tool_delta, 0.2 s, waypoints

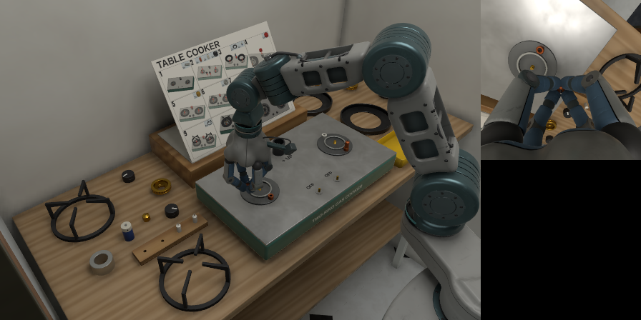R 4 683 730, -1 100 0, -91 -1 -42, 5, tips 0 -12 155, 12 0 156, 0 12 156, -12 0 156. Base. Camera 832, -1 64 77, 100 2 0

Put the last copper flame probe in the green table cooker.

R504453485501501499495t500531476i453500455m500454456r547500455 B500500500
